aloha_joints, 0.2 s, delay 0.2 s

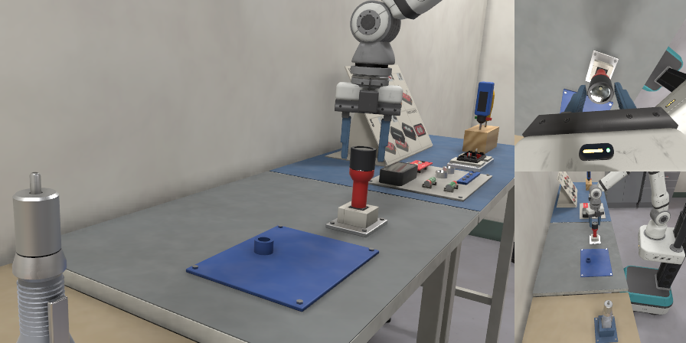R joints -17 16 112 0 52 -109, 504 135 937, 1 1 -100, -81 -59 -1, 53. Torso joints 410. Camera -62 930 1121, 71 -67 -23, -68 -73 4
[-0.293, 0.273, 1.950, 0.005, 0.908, -1.910, 0.48, 0.410]

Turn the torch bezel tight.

[-0.294, 0.276, 1.948, 0.006, 0.910, -2.109, 0.33, 0.410]
